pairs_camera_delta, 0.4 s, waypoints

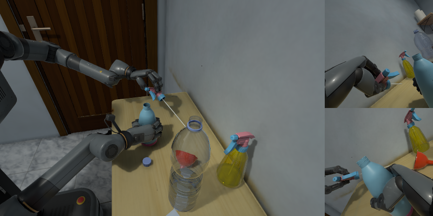R -59 55 714, 8 -33 94, 100 7 -6, 50, tips 17 14 122, 27 79 124, 6 82 124, -17 90 120. L -32 -77 766, 58 81 1, -69 49 54, 12, tips 17 -31 124, 25 -59 125, 6 -62 124, -14 -58 120. Camera 1302, 1 -80 -60

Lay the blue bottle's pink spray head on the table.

R: position x=+0 y=+0 z=+0 grip=-15 thumb thumb_x=+5 thumb_y=+49 thumb_z=-16 index index_x=+0 index_y=-23 index_z=-3 middle middle_x=-1 middle_y=-19 middle_z=-6 ring ring_x=-2 ring_y=-12 ring_z=-1 | L: position x=-2 y=+20 z=+76 rotation rx=-3.4 ry=-4.3 rz=-2.8 grip=-12 thumb thumb_x=+0 thumb_y=-12 thumb_z=-3 index index_x=+0 index_y=+6 index_z=-2 middle middle_x=+0 middle_y=+5 middle_z=-2 ring ring_x=+0 ring_y=+2 ring_z=-1
